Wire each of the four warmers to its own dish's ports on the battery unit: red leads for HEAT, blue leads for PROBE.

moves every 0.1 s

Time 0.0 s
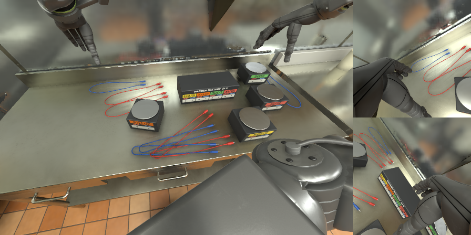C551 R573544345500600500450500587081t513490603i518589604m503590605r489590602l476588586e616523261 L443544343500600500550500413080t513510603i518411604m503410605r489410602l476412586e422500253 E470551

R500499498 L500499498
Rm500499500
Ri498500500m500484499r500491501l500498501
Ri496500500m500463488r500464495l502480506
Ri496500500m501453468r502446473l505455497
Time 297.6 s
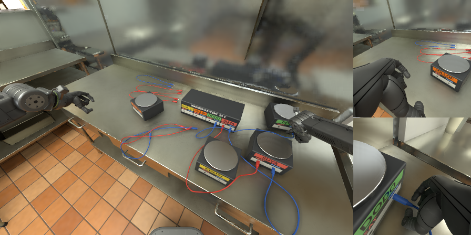C545 R655637349501590543594514468009t515524591i515555591m506536562r492534553l482533549e621565269 L412590356551584520533502406034t513493593i513429594m505463562r492466555l482467550e375551253 E500545

Rr500500502l501500501
Rt500500499
R500498498
R500494497
R499490495
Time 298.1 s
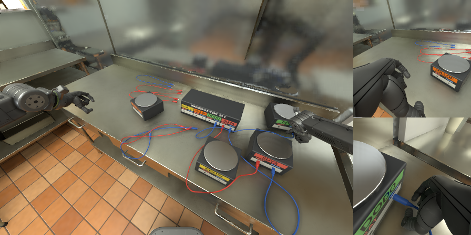C545 R655637349501590543594514468008t515524590i515554592m506536562r492534555l482533550e621565268 L412590356551584520533502406034t513493593i513429594m505463562r492466555l482467550e375551253 E500545

R498485491
R497481488
R496477486
R496476486
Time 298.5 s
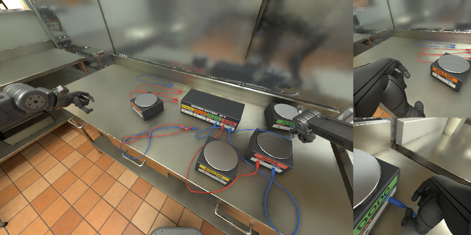C545 R655631346501590543594514468008t515524590i515554592m506536562r492534555l482533550e624562264 L412590356551584520533502406034t513493593i513429594m505463562r492466555l482467550e375551253 E500545

R497482489
R498489494
hold
hold
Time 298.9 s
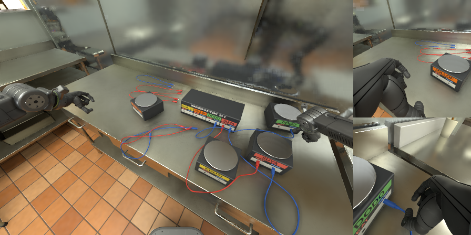C545 R654627344501590543594514468008t515524590i515554592m506536562r492534555l482533550e626560260 L412590356551584520533502406034t513493593i513429594m505463562r492466555l482467550e375551253 E500545

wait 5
R499500499
hold
hold
hold
R498483499500499500500 L511510500499498502500t501494498i500505498
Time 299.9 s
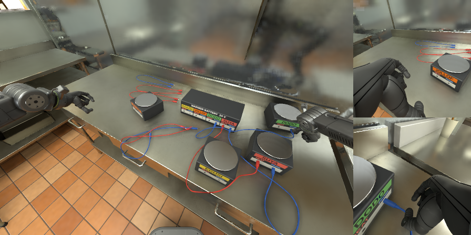C545 R654627344501590543594514468008t515524590i515554592m506536562r492534555l482533550e626560260 L412590356551584520533502406034t513493593i513429594m505463562r492466555l482467550e375551253 E500545

R496466499500497499500 L524522501497495505500t501488498i500510498
R486449501501490499500 L542532503494491508500i501511498
R474442503502481498500 L554533504492489511500t501490499i501510499
R462446505502472497500 L556526505492488511500t501493500i501505500
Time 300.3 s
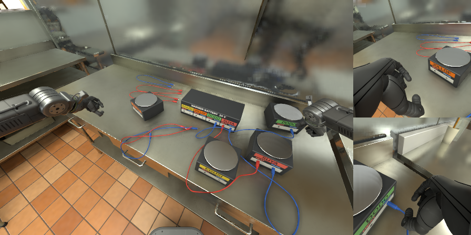C545 R650614344498590543596513476008t515524590i515554592m506536562r492534555l482533550e627557256 L423598357543588518540499408016t514481591i514441591m505463562r492466555l482467550e377551260 E500545

R453456507503466496500 L550518504493489510500t500497500i500501500
R448470507504462496500 L534509503t499504499i500503499r500500499l501500499
R444481508505459496500 L518504501498496503500t500504500i500502500r500500501l501500500
R443489507505458497500 Lt500499500r500500501
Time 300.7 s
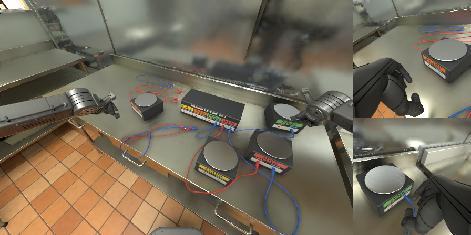C545 R634603347486589543599509514008t515524590i515554592m506536562r492534555l482533550e629555249 L435603358534593516548498412014t513481590i514444591m505463562r492466555l482467550e383550272 E500545

R442493507506458497500 Lt501497500r500500501
R442493508506458498500 Lt500499500i500501500
R443490509506458499500 Lt501498499i501504499m500500499r500500499l500500499
R443485509506458500500 Lt500499500i500501500m500500501l499500500
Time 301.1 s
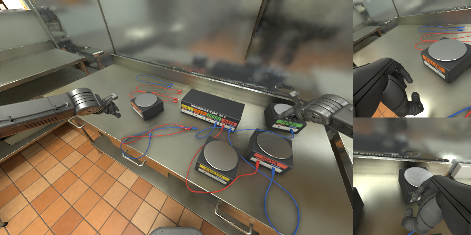C545 R616601350470588538582504557008t515524590i515554592m506536562r492534555l482533550e630556246 L435603358534593516549498413011t514478590i515445591m505463562r492466556l483467550e383550273 E500545

R444480509506459501500 Lt500498499i500502499m500500501
R448477508506462501500 Lt500499500i500499500
R454475508506466502500 Li500499500l501500500
R463478506505472502500e497494512 Lt500500501l501500500e502500501
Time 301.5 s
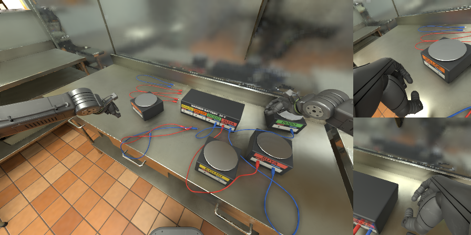C545 R599594353456586527552500585008t515524590i515554592m506536562r492534555l482533550e630555248 L435603358534593516549498413009t514476590i515445591m505463563r492466555l482467550e383550272 E500545

R471482505504479502500
R482488503503487501500
R490493501502493501500
hold
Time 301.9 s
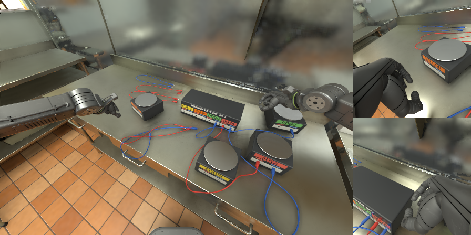C545 R592590354450584521536497593008t515524590i515554592m506536562r492534555l482533550e629554250 L435604358534593516549498413010t514476591i515445591m505463563r492466555l482467550e383550272 E500545

hold
hold
hold
B500500497
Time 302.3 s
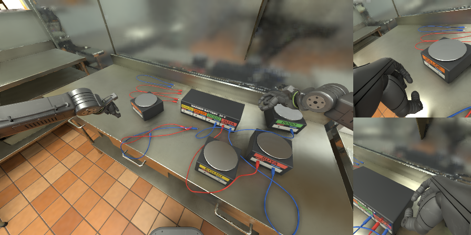C545 R592590354450584521535497594008t515524590i515554592m506536562r492534555l482533550e629554250 L435604358534593516549498413010t514476591i515445591m505463563r492466555l482467550e383550272 E500545

B499500486
B499500472
B498501458
B498501446
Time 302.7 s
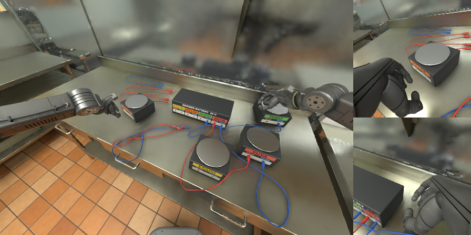C545 R592590354450584521535497594008t515524590i515554592m506536562r492534555l482533550e628554253 L435604358534593516548497413010t514476591i515445591m505463563r492466555l482467550e382550270 E500545

B497501436
B497501430
B497501426
B497501426
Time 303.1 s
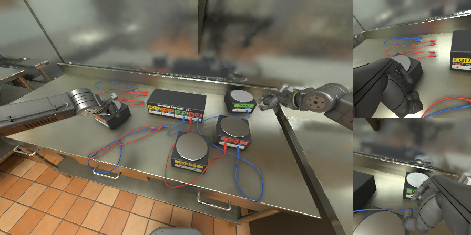C545 R592590354450584521535497594008t515524590i515554592m506536562r492534555l482533550e628554254 L435604358534593516548498413010t514476591i515445591m505463563r492466555l482467550e382550269 E500545

B497502430
B497502437
B498501446
B498500458
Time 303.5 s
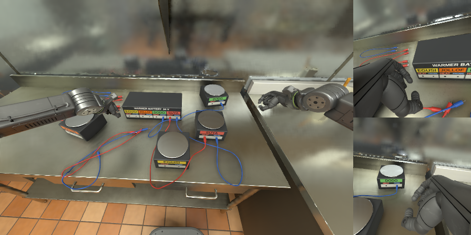C545 R592590354450584521535497594008t515524590i515554592m506536562r492534555l482533550e628554252 L435603358534593516549498413010t514476591i515445591m505463563r492466555l482467550e382550271 E500545

B499500471
B499500486
hold
hold
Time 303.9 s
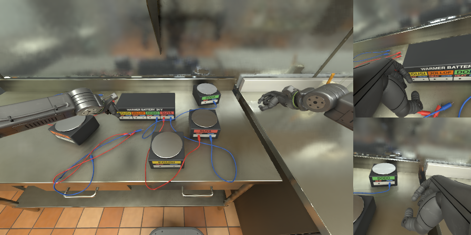C545 R592590354450584521535497594008t515524590i515554592m506536562r492534555l482533550e629554250 L435604358534593516549498413010t514476591i515445591m505463563r492466555l482467550e383550273 E500545

hold
hold
hold
L511509500498498502500
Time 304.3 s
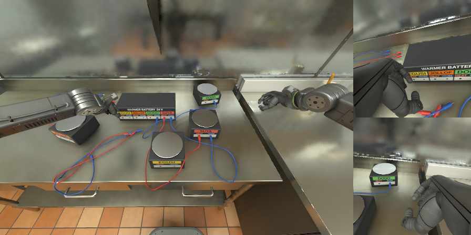C545 R592590354450584521535497594008t515524590i515554592m506536562r492534555l482533550e629554250 L435604358534593516549498413010t514476591i515445591m505463563r492466555l482467550e383550272 E500545

L522520502496495504500
L530538503495494505500
L531551503495493505500
L525558502496495504500e527518533
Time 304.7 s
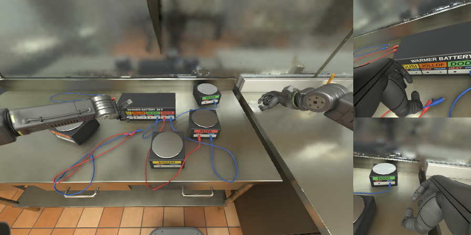C545 R592590354450584521535497594008t515524590i515554592m506536562r492534555l482533550e629554250 L444616359528595513554495416010t514476591i515445591m505463563r492466555l482467550e389552281 E500545

L517557500497496503500
L509548499
L503538499
L501524499
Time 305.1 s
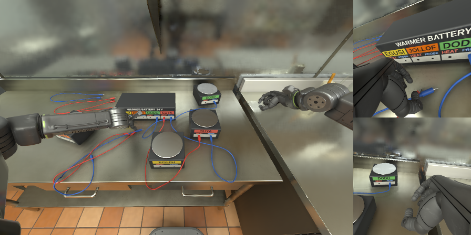C545 R592590354450584521535497594008t515524590i515554592m506536562r492534555l482533550e629554250 L447629359526596511556495418010t514476591i515445591m505463563r492466555l482467550e395558288 E500545

hold
hold
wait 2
L499500498500501500500
L499500498501502499500
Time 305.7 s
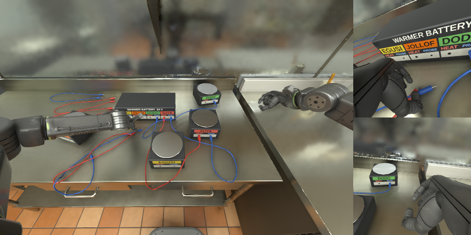C545 R592590354450584521535497594008t515524590i515554592m506536562r492534555l482533550e629554250 L447633359526596512556495418010t514476591i515445591m505463563r492466555l482467550e396560288 E500545

hold
L500500498501502499500
hold
hold
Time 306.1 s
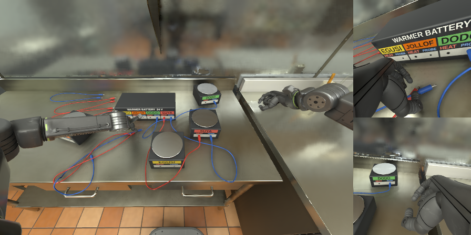C545 R592590354450584521535497594008t515524590i515554592m506536562r492534555l482533550e629554250 L447633359527596512554495416010t514476591i515445591m505463563r492466555l482467550e396560288 E500545

L499500499500500500500
hold
L500500499
L503505502
L506512504
L506518505
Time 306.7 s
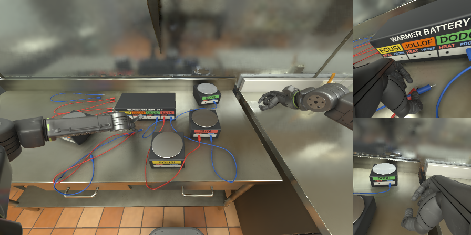C545 R592590354450584521535497594008t515524590i515554592m506536562r492534555l482533550e629554250 L448634360527596512555495416010t514476591i515445591m505463563r492466555l482467550e397561288 E500545

L506521503
L503520501
L502517500
L500511499
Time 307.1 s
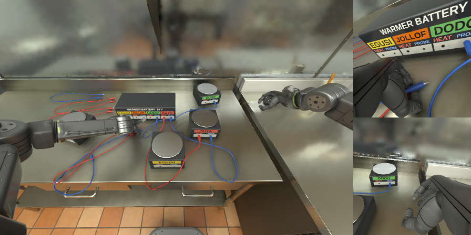C545 R592590354450584521535497594008t515524590i515554592m506536562r492534555l482533550e629554250 L450640361527596512554495416010t514476591i515445591m505463563r492466555l482467550e399565290 E500545

hold
hold
hold
hold
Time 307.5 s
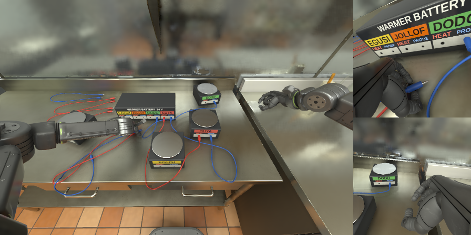C545 R592590354450584521535497594008t515524590i515554592m506536562r492534555l482533550e629554250 L450642361527596512554495416010t514476591i515445591m505463562r492466555l482467550e399566290 E500545

Lt500497500i500503501
L499500499t500495500i500504501
Li500505500
Li500506500
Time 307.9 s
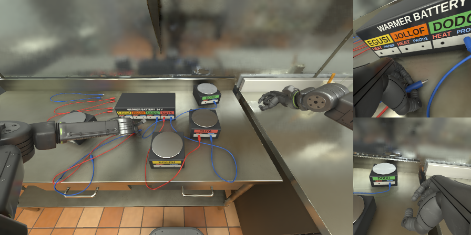C545 R592590354450584521535497594008t515524590i515554592m506536562r492534555l482533550e629554250 L450642361527596512554495416004t514473591i515448592m505463562r492466555l482467550e399566290 E500545

Lt500503500i501506500
Li501506500
Lt500501499i500502498
Lt501495498i501504497m500500498r500500499l500500499
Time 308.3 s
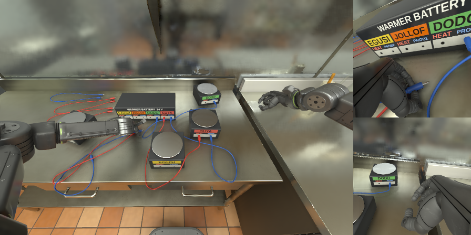C545 R592590354450584521535497594008t515524590i515554592m506536562r492534555l482533550e629554250 L450642361527596512554495416004t514475591i515453592m505463562r492466555l482467550e399566290 E500545

Lt501491496i501506495m500500497r500500497l500500498
Lt501490496i501508496
Lt501494498i501505498m500500497l501500498
Lt500497499i500503499r500500498l501500498
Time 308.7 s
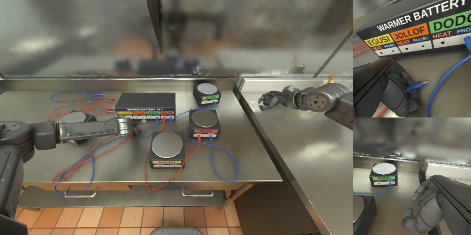C545 R592590354450584521535497594008t515524590i515554592m506536562r492534555l482533550e629554250 L450642361527596512554495416001t514472590i516454591m505463559r492466552l482467548e399566290 E500545

L499498499m500500497r500500498
L499496499r500500498l500500498
L499492499m500500497r500499498e500493501
L500486499
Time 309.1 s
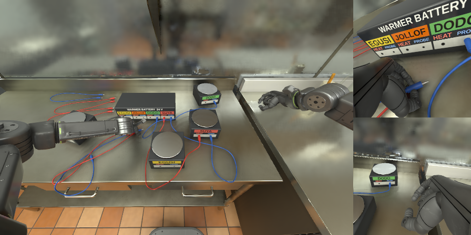C545 R592590354450584521535497594008t515524590i515554592m506536562r492534555l482533550e629554250 L450642361527596512554495416002t514473590i516454591m505463556r492466550l482467546e399565290 E500545

L500479499
L500472499
L499470499
L500477499
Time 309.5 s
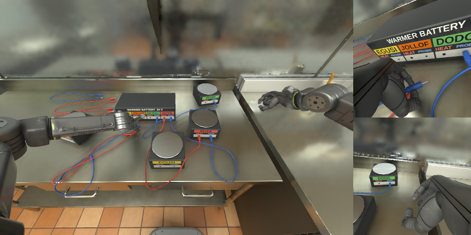C545 R592590354450584521535497594008t515524590i515554592m506536562r492534555l482533550e629554250 L450633361527596512555495416002t514473590i516454591m505463555r492466550l482467545e398561289 E500545

hold
hold
L499498499
hold
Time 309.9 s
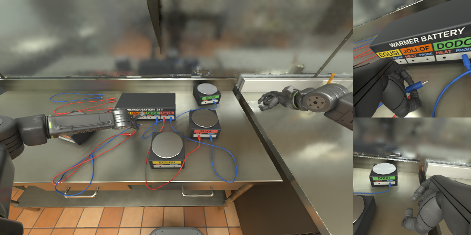C545 R592590354450584521535497594008t515524590i515554592m506536562r492534555l482533550e629554250 L450631361527596512554495416002t514473590i516454591m505463555r492466550l482467545e397560289 E500545

hold
hold
hold
hold
L497485497504499496500
